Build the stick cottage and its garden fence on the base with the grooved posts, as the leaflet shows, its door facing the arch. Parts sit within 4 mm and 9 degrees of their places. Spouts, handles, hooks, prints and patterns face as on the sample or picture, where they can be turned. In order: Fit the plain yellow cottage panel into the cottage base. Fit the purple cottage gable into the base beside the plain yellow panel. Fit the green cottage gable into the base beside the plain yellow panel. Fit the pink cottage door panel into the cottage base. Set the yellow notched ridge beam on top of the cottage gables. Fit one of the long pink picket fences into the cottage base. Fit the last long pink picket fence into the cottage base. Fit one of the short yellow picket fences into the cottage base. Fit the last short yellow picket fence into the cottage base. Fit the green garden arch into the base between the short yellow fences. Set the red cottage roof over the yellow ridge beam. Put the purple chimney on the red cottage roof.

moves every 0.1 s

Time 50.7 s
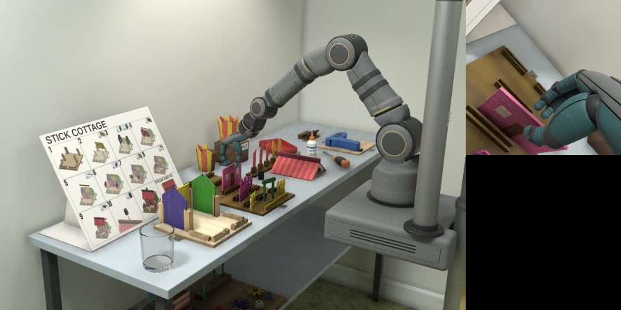C517 R497643679500600500415500553021t513523605i518557605m503556606e573549631

R501509500t500504500i500496500m500494500
R500504500t500504500i500496500m500494500
Rt500504500i500495500m500494500
Rt500505500i500495500m500494500
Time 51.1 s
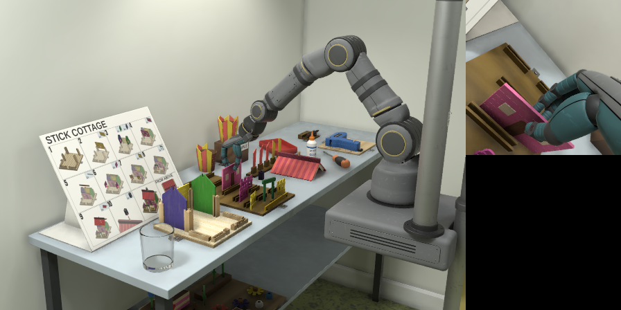C517 R497644679500600500415500553010t513528605i518552605m503549606e572550632

Rt500505500i500495500m500494500
Rt500505500i500495500m500494500
Rt500505500i500495500
Rt499500500i500495500m500499499
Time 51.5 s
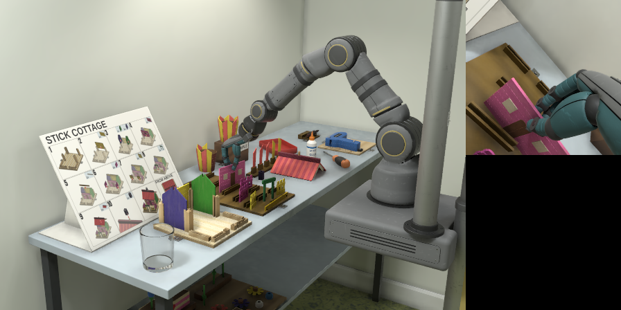C517 R497644679500600500415500553001t513532605i518547606m503544606e572550632

Ri500495500
Rt500505498i500498499m500497498
Rt500509498m500496499
hold
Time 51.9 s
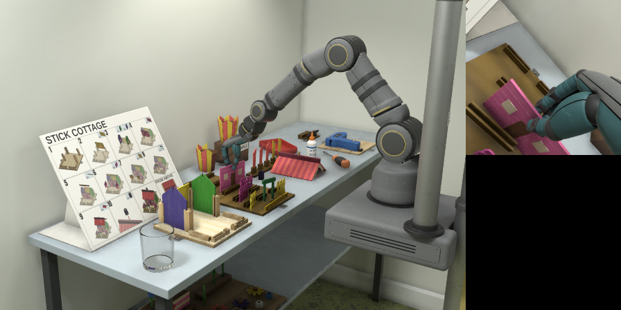C517 R497644679500600500415500553000t513532605i518546605m503543606e572550632

Rt500507498
R500499500i500497499
R500493501m501496498
R500483500
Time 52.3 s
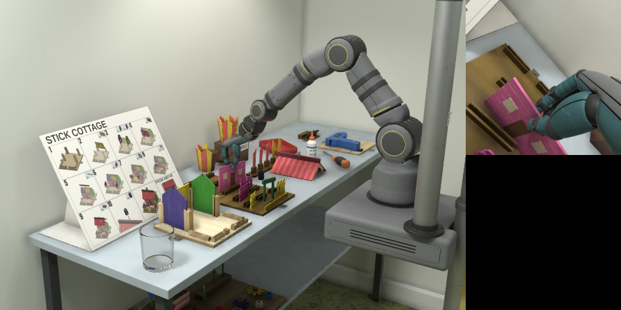C517 R497643679500600500415500553000t513532605i518546605m503543606e572550632

R500468500
R500455497
R498445491499501501500
R495442483
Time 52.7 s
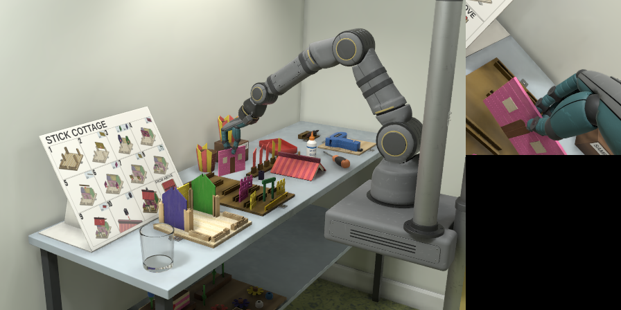C517 R497628678500600500415500553000t513532605i518546605m503543606e576545627

R492447471
R489455460500501499500
R486467450500501499500
R484476444500502500500
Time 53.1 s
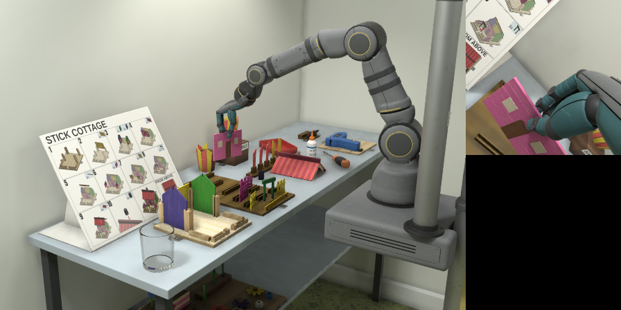C517 R493614664500600500416500554000t513532605i518546605m503543606e581540617

R483485441500502500500
R483488440500502500500
R483491439
R483491439500502500500
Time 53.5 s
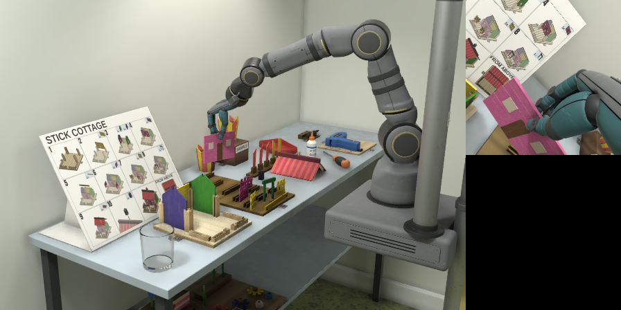C517 R488609643500600500417500556000t513532605i518546605m503543606e583539610

R483492439
R483494440499502500500
R484501444
R485509449499502500500
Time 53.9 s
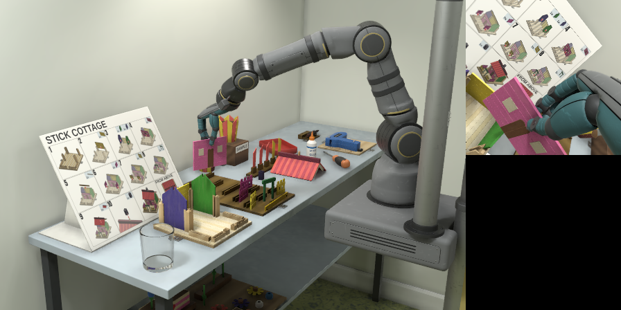C517 R483608622500600500418500558000t513532605i518546605m503543606e582539605

R488520458
R491529468
R494534480
R497535488
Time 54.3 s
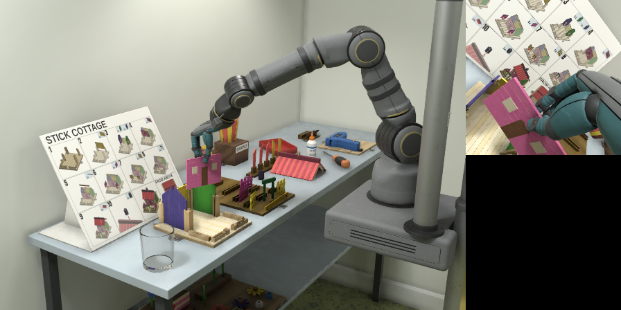C517 R480618611500600500419500558000t513532605i518546605m503543606e577542601

R499530495t501506498m500496498
R500524498
R500514500
hold
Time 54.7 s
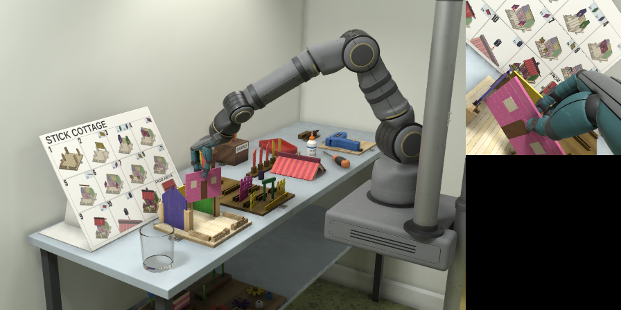C517 R480626610500600500419500558000t514532605i518546605m503542605e573544599

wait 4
R500499502
hold
hold
hold
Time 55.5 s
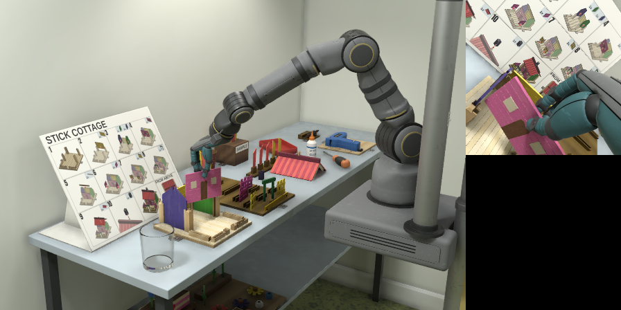C517 R480626610500600500419500558000t514532605i518546605m503542605e573544599

R500500501501495500500
R500501501502489500500
R500501501503484500500
R500500501503482501500
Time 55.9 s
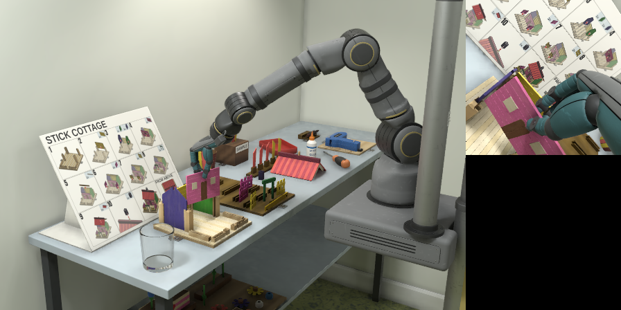C517 R480626610500600502412499548000t514532605i518546605m503542605e574544600

R500500501503482501500
R500500501502484501500t499505498
R500501501501489500500
R500502501500494500500
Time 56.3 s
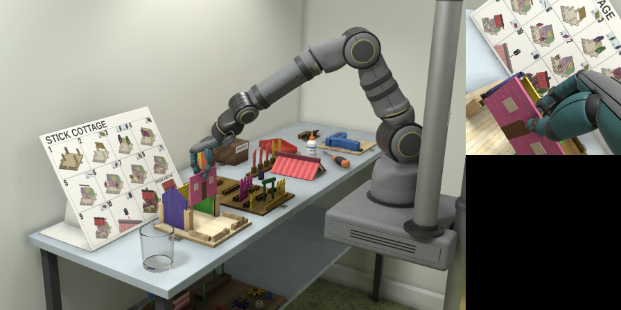C517 R480627610499600504405497532000t513532605i518546605m503542605e575543602

R500503501
R500504501
R501507501
R501511501
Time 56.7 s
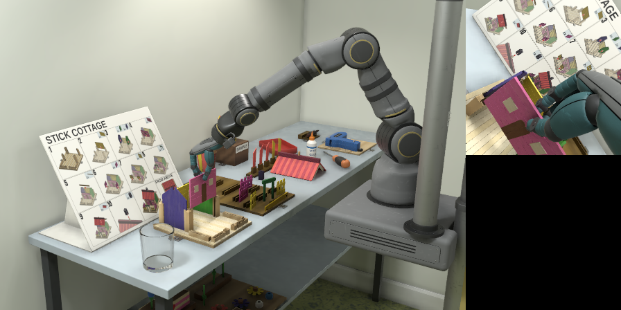C517 R480628610498600504405497531000t513531605i518546605m503542605e574543603

R501510501
hold
hold
hold
R500508501
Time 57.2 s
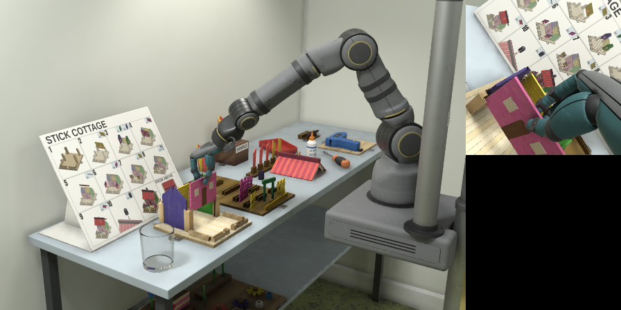C517 R480631610499600504405497531000t513531605i518546605m503542605e573544602

R500516501
R500525501
R500527501
R500525500
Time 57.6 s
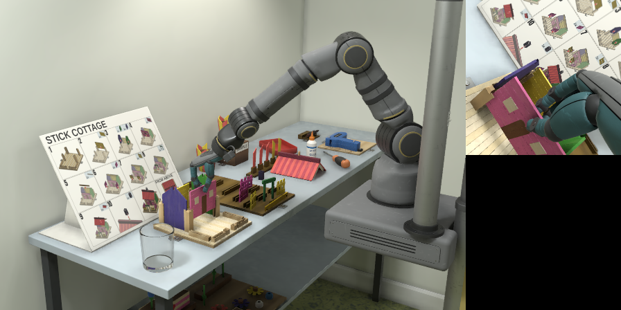C517 R479637610499600504405497531000t513531605i518546605m503542605e570546600

R500520501
R501514501
R500509501
hold
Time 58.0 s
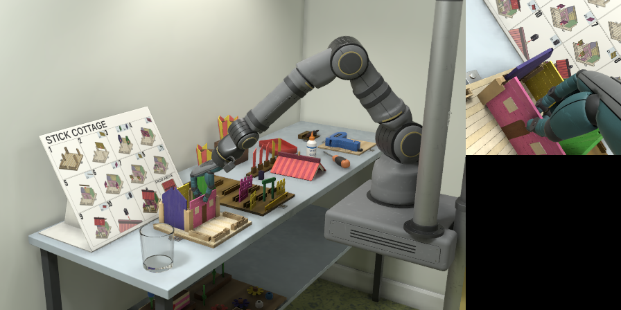C517 R480643610499600504405497531000t513531605i518546605m503542605e567548598

hold
hold
R501499501t500504499i500498499m501498499
R501498501t500501500i500499500m500499500
Rt500499500i500501500m500501500
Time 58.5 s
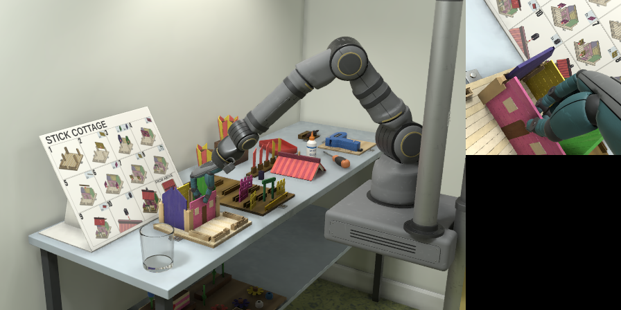C517 R479644610498600504405497531001t514531605i518546605m503542605e567548598

R500496501t500499500i500502500
R501489501t500498500i500502500m500502500
R503480502t500498500i500503500m500503500
R514469509500502500500t500495500i500506500m500507500
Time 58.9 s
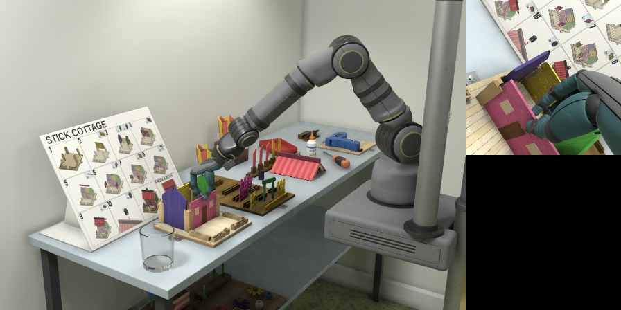C517 R480641610498600504405497531005t514529605i518548605m503544605e569547599

R526462516500504500500t499492500i500509500m500513500
R538457524499506500500t499494500i500507500
R544455527499507500500
R547455529498508499500
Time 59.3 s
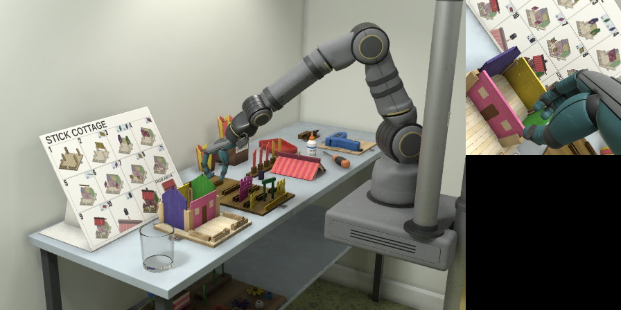C517 R490627617498600504407497536021t513522605i518556605m503556605e583539604

R547456529499508499500
R547456529499507499500
R547456529499507499500
R547455530498507499500
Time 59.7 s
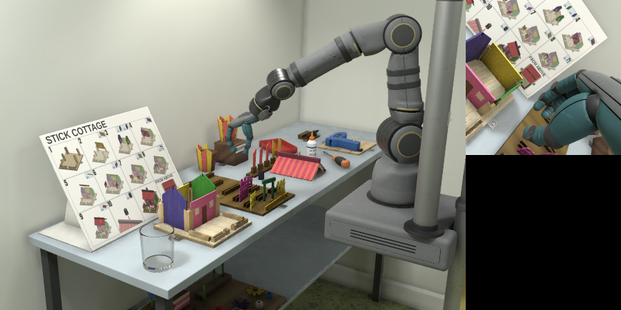C517 R506612627499600503410498544022t513522605i518556605m503557605e603535609

R547456529498508499500
R545457528498508499500
R542462526499507499500
R531477520499505499500
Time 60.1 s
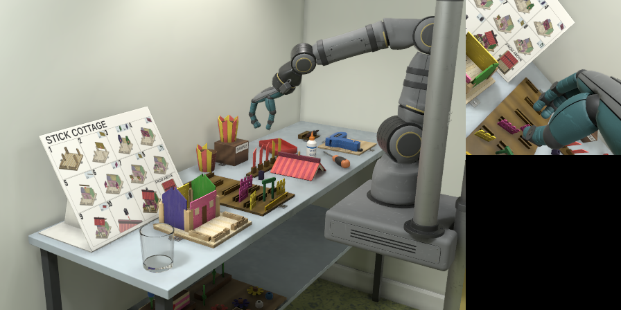C517 R521598637499600500415499552022t513522605i518556605m503557605e621536611

R520492514e519505504
R509502506
R503502503
hold
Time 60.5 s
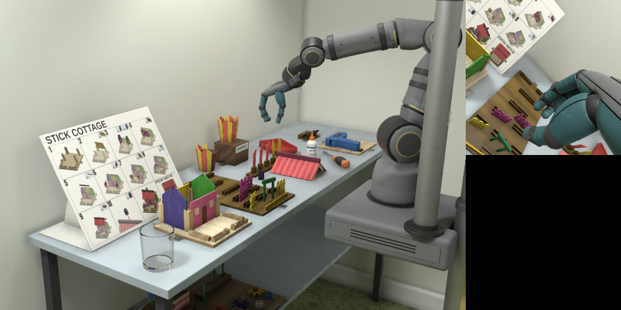C517 R526596640500600500416500554022t513522605i518556605m503557605e626538612

hold
hold
hold
hold
R499501501
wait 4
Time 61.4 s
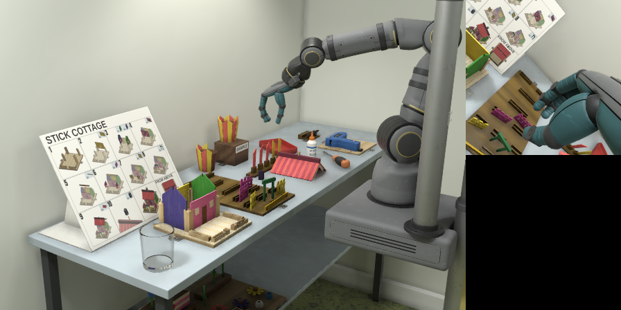C517 R526596640500600500416500554022t513522605i518556605m503557605e626538612

R500503501e500503500
R500508501e500509500
R500515501e500516500
R499522500e500522500
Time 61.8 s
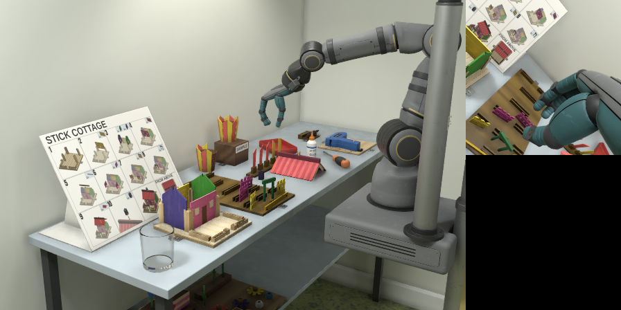C517 R526599640500600500416500554022t513522605i518556605m503557605e626540612

R499528500e499525499
R499533500e498526499
R500531501e499526499
R500528501e500526500
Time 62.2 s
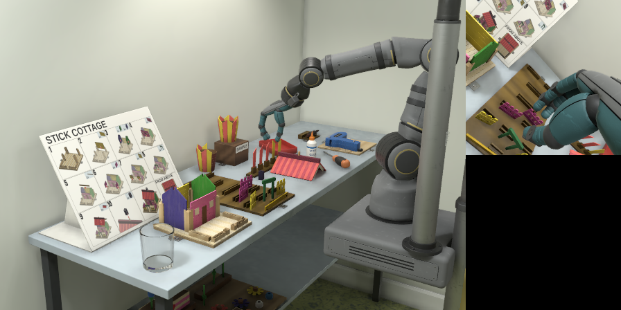C517 R526610640500600500416500554022t513522605i518556605m503557605e625548612

R500525501e500526500
R500524501e500526500
R500525501e500526500
R500526501e500526500
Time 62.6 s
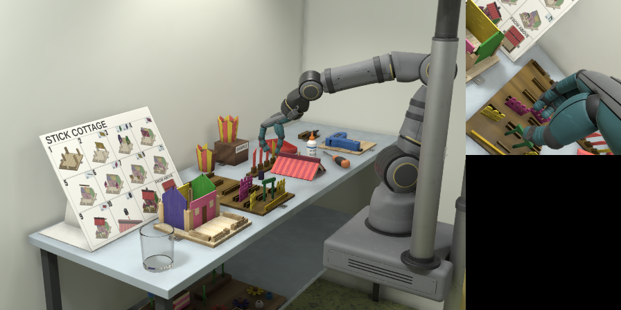C517 R526619640500600500416500554022t513522605i518556605m503557605e625557612

R500525501e500526500
R499525501e500526500
R499525501e500526500
R499527501e500526500
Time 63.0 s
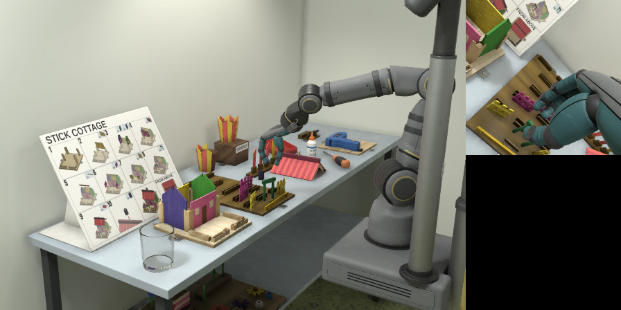C517 R526628640500600500416500554022t513522605i518556605m503557605e625566612

R500525501e500526500
R500526501e500526500
R500525500e501526500
R500525500e500526500
